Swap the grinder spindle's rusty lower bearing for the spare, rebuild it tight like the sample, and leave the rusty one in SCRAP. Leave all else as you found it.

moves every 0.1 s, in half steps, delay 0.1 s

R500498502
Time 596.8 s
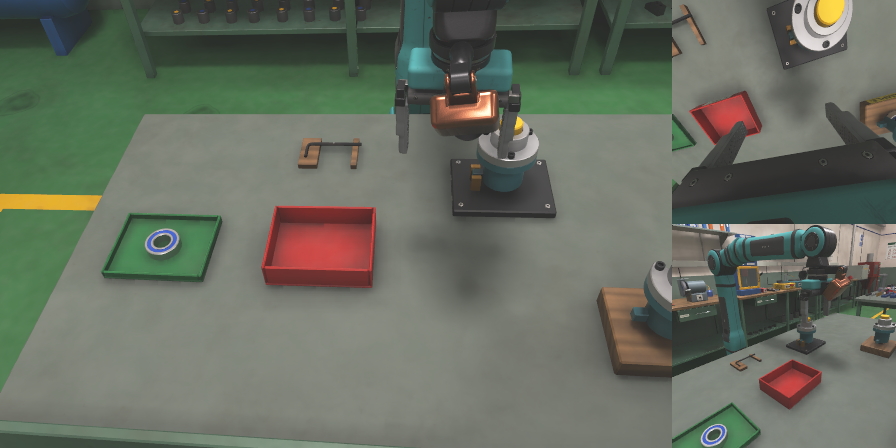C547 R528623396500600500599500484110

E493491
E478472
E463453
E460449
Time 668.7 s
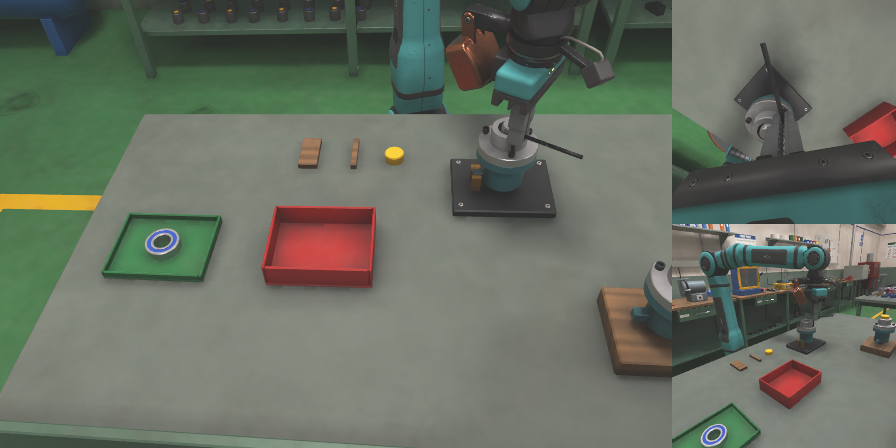C547 R552633411499600501437500422004

hold
hold
R500498503500456500500
R501498504500410500500
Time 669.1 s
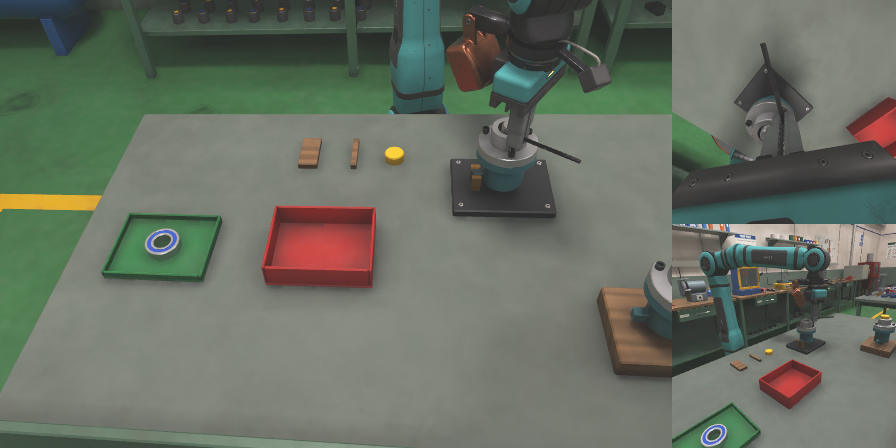C547 R552634411499600501437500422004

R502498506500374500500
R501498506500362500500
R500498506500360500500
R498498506500358500500
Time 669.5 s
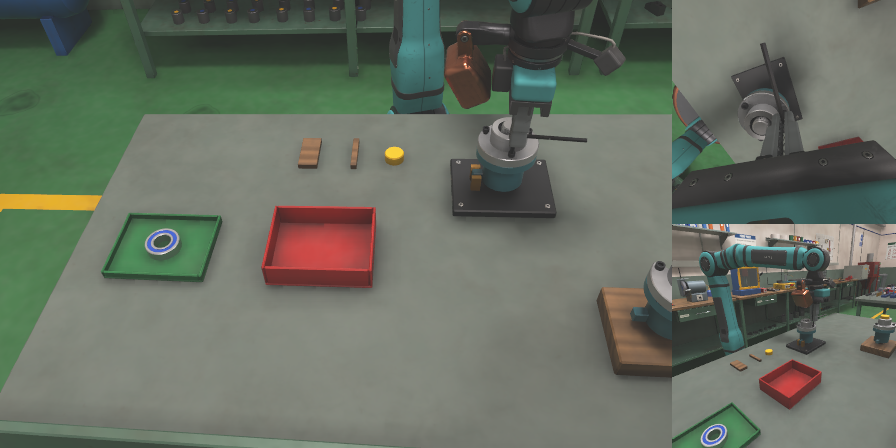C547 R552634411498600500492500400004

R497498506500358498500
R496498505501358498500
R497498505498360499500
R496498504499360499500
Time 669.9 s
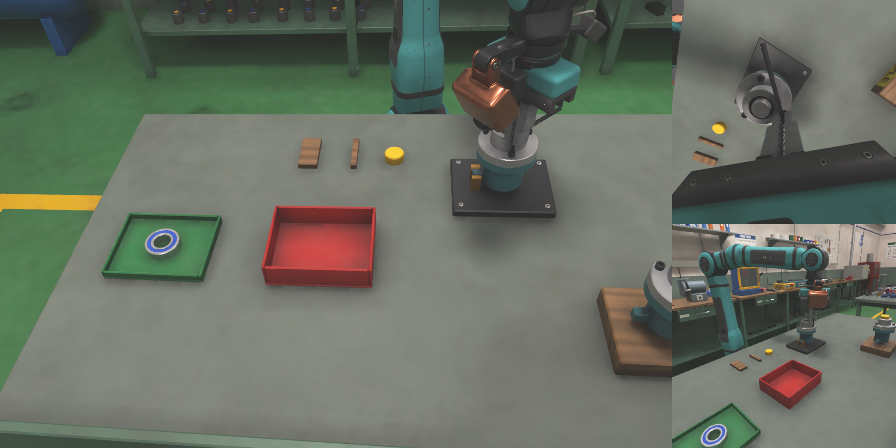C547 R552634412499600500568501427004

R495498503499358498500
R496498502500358500500
R496498501500358500500
R496498500500360500500
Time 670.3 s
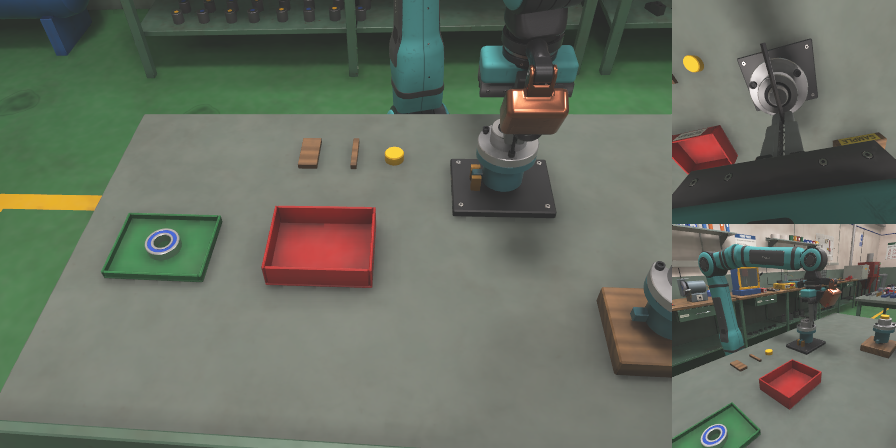C547 R551633412500600499599500511004

R496498499500360498500
R496498498498360499500
R498498499498358499500
R499498499500358500500
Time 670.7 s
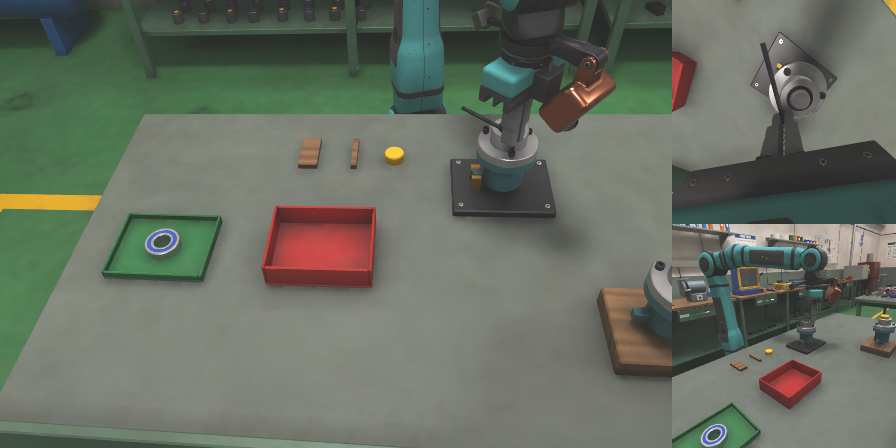C547 R551633412501600499568500574004

R499498498500358500500
R499498498500358500500
R500498498500358500500
R502498498500360500500
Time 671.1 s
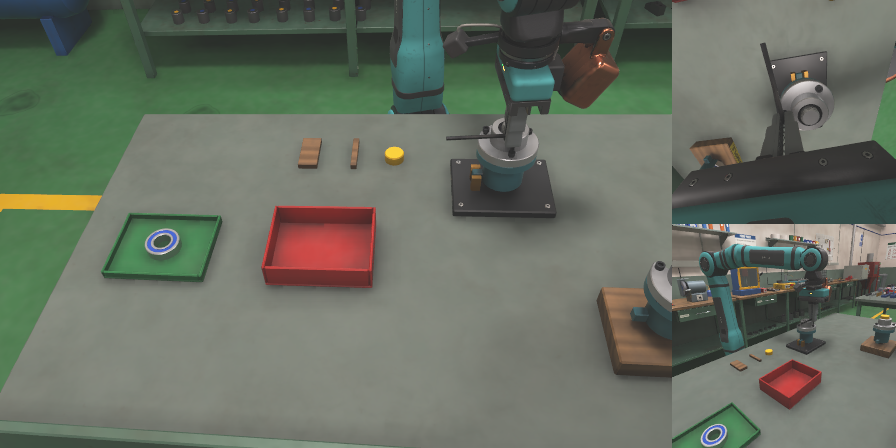C547 R550633411501600500491500600004

R502498499502360501500
R503498499502360501500
R503498500500360500500
R503496500500368500500
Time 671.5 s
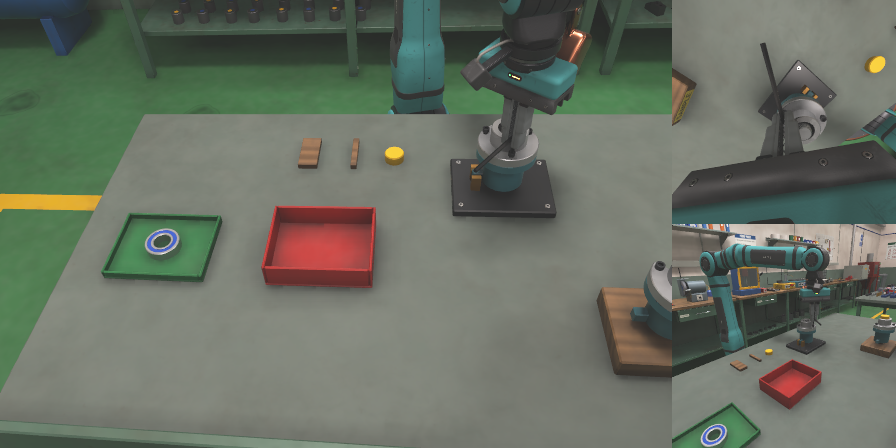C547 R551633411501600501421500561004

R503490501500412500500
R501482502500470500500
R498482502500542500500
R496488504500596500500
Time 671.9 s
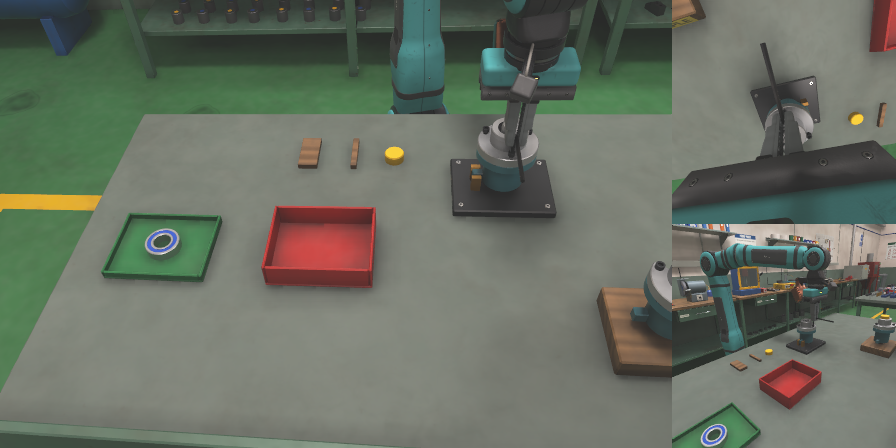C547 R551632410500600502400500509004

R497494505500628500500
R497498503500640500500
R496498505498640501500
R497500505500638500500
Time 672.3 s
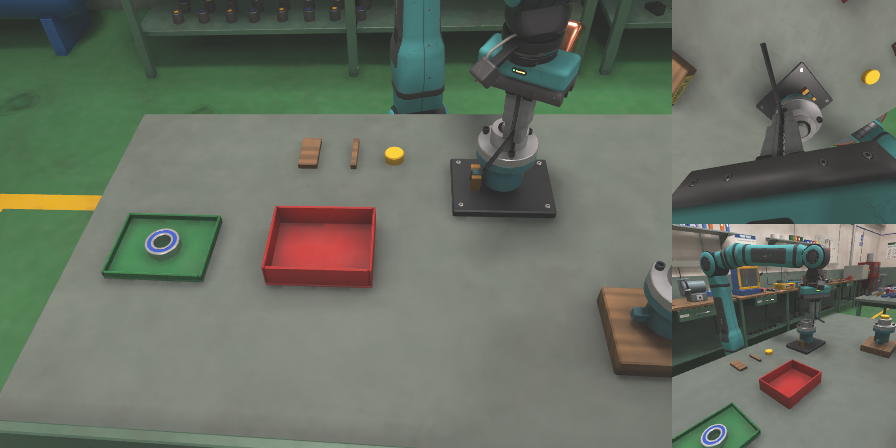C547 R551631411501600501425500567004

R498498506498636499500
R499498506498636499500
R501498506498638500500
R500500506500638500500
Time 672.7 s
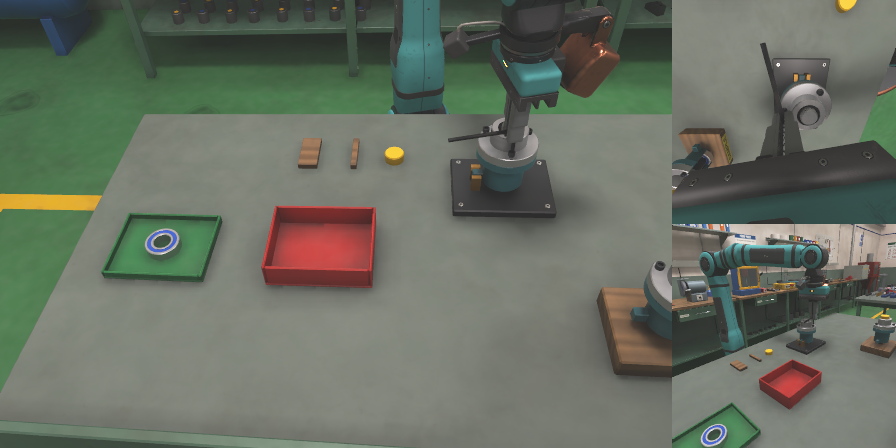C547 R550631411501600500506500600004

R501500506500638500500
R502498506500636500500
R503498505500636500500
R504498504500636500500
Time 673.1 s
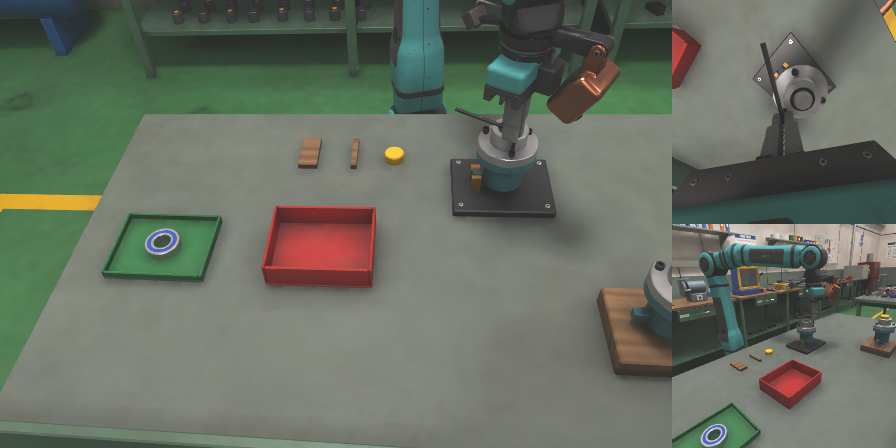C547 R551632412501600499576500565004

R502498504500638500500
R503498503499638502500
R504498503500638502500
R504498502500636500500
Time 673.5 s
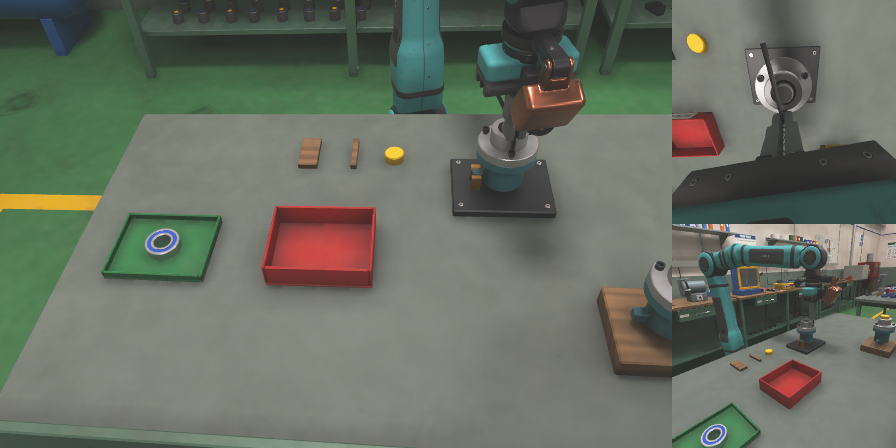C547 R551632412500600499599500490004

R504498499500636500500
R504498498500636500500
R503498498500638500500
R501500499500638500500
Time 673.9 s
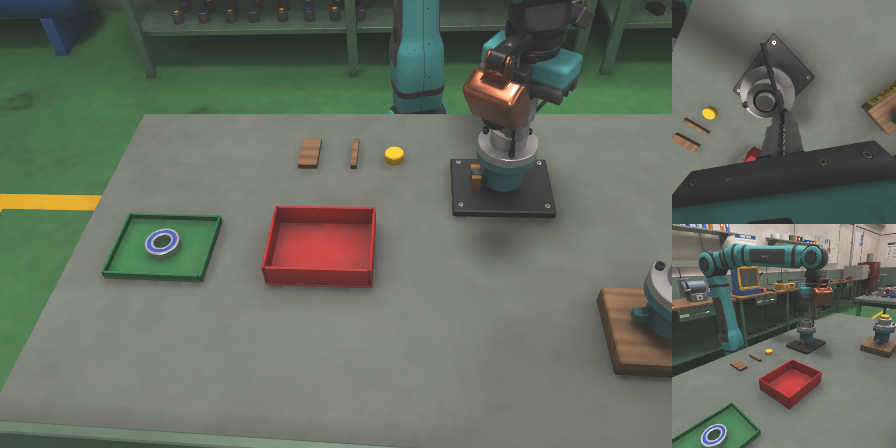C547 R552632412499600499570500428004

R501500498500638500500
R501500498500636500500
R500498498500638500500
R498498498500636500500
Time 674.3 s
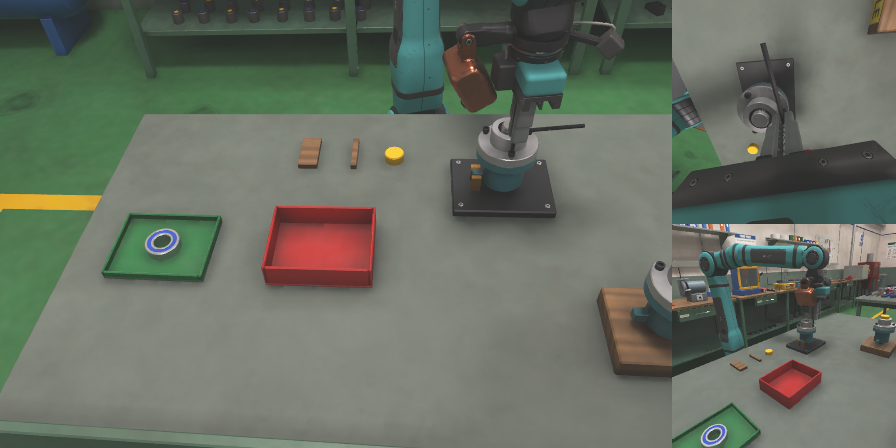C547 R552632411499600500496500400004

R498502499502602500500
R498508501
R501508502500520500500
R500504503
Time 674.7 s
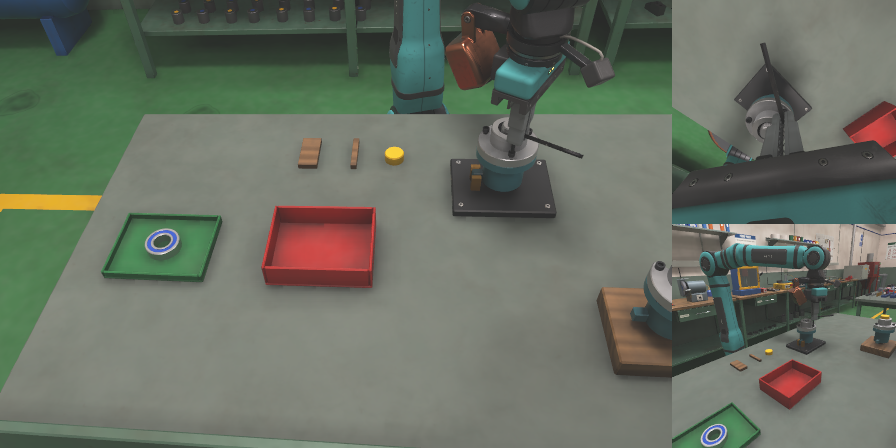C547 R552633411499600501438500421004

hold
hold
R500498503500456500500
R501498504500410500500
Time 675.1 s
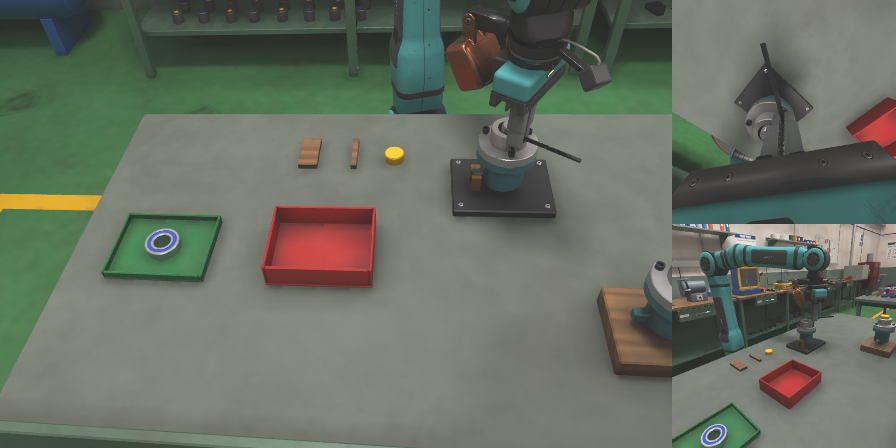C547 R552633411499600501437500423004

R502498506500374500500
R501498506500362500500
R500498506500360500500
R498498506500360500500
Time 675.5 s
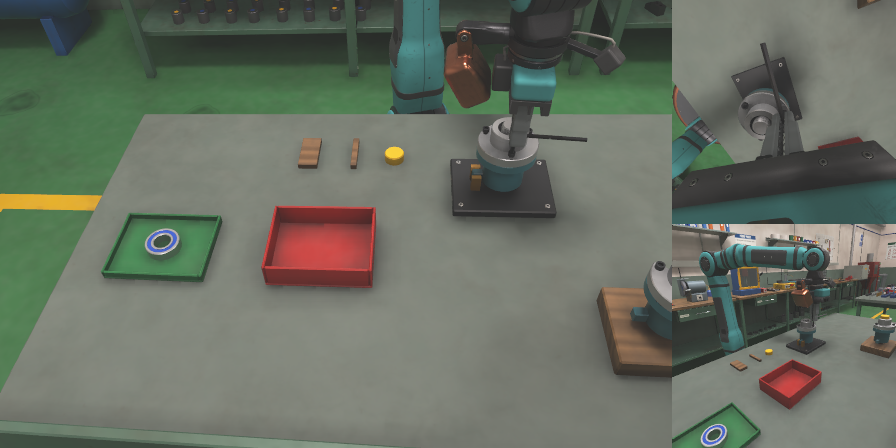C547 R552633411499600500502500400004

R497498506500360500500
R498498506500358500500
R497498505500358500500
R496498504499358499500
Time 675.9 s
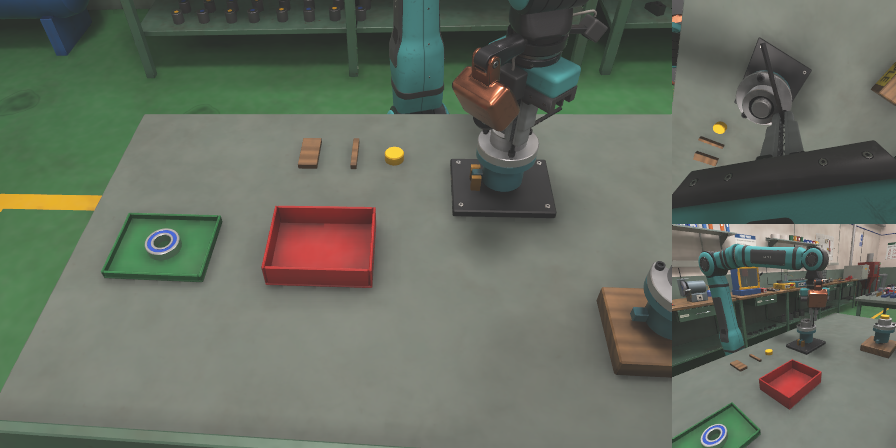C547 R552633412499600500568501426004

R495498503499360498500
R495498502499360498500
R496498501500360500500
R496498500500358500500
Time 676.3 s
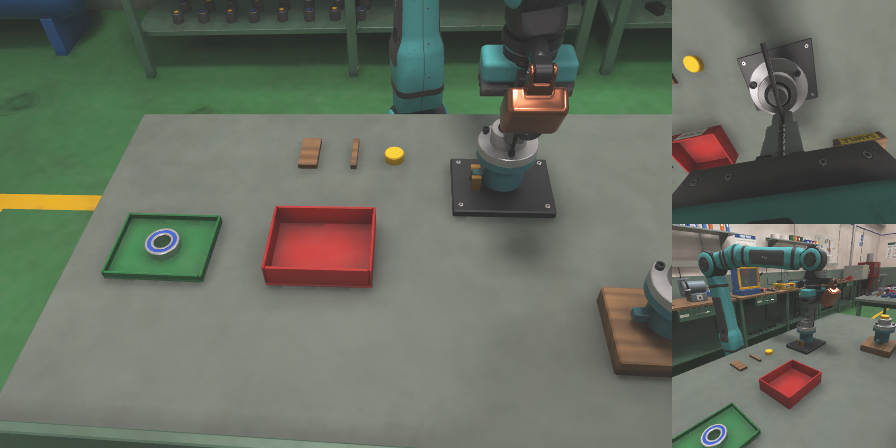C547 R551633412500600499600500500004

R496498499500358500500
R496498498500358500500
R498498499500360500500
R499498499500360500500
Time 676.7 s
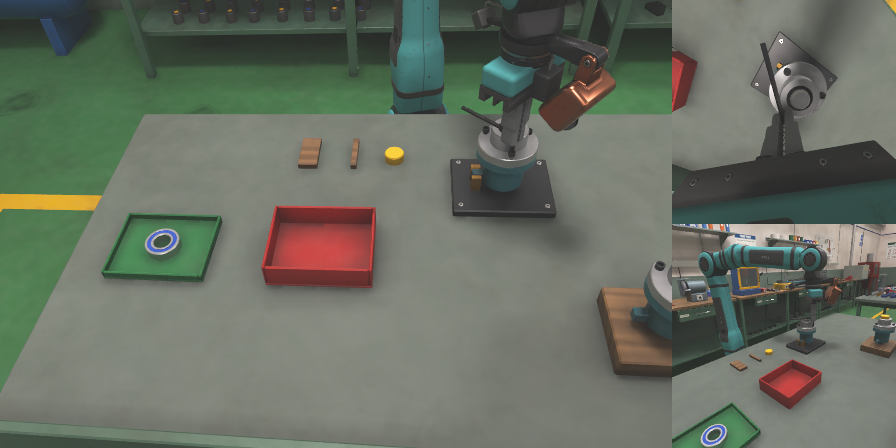C547 R551633412501600499568500574004

R499498498500358500500
R499498498500358500500
R502498498500358500500
R502498498500360500500
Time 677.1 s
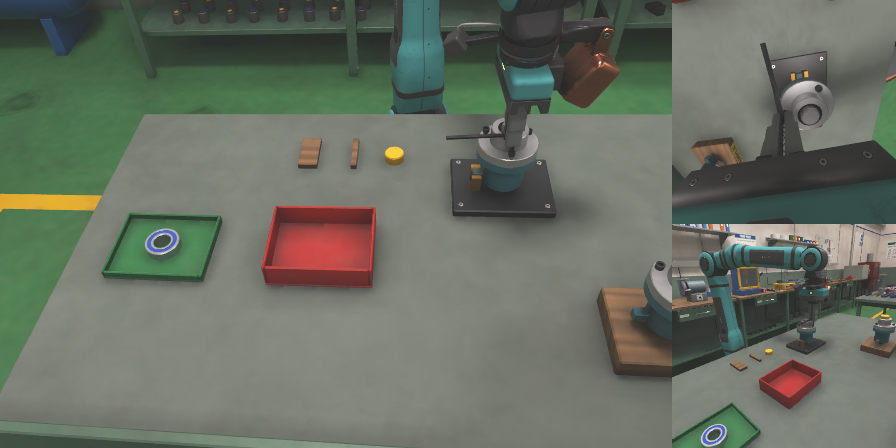C547 R550633411501600500492501600004

R502498499502360501500
R503498499502360501500
R503498500500358500500
R503498500500366500500
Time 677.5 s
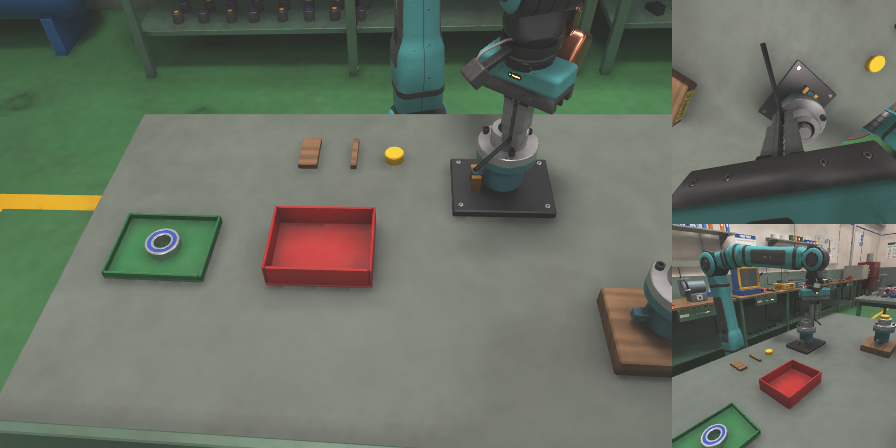C547 R551633410501600501415500553004

R503498501500404500500
hold
hold
R500498502500496500500
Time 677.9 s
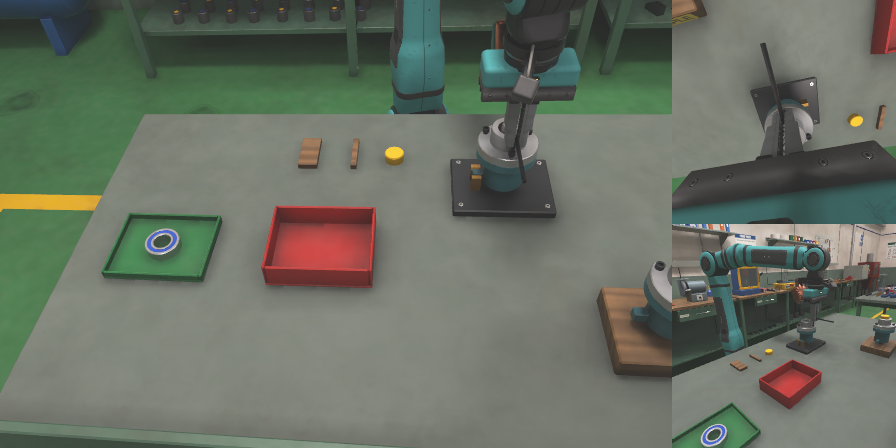C547 R551633410500600502400500505004

hold
hold
R500484502500508500500
R498470502498522500500
